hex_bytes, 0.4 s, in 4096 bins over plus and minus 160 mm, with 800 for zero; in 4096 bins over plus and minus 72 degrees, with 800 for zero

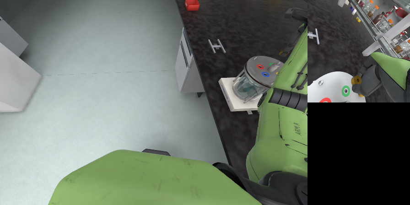R 570 324 432, 12 99 -9, 73 -3 68, 11, tips 16 28 124, 16 64 125, 6 45 63, -10 43 56. Base. Camera 1407, 0 87 49, 100 0 0

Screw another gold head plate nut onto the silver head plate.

ACC6CA8047F780371BFFF800800800800800800800800800800800800800800800
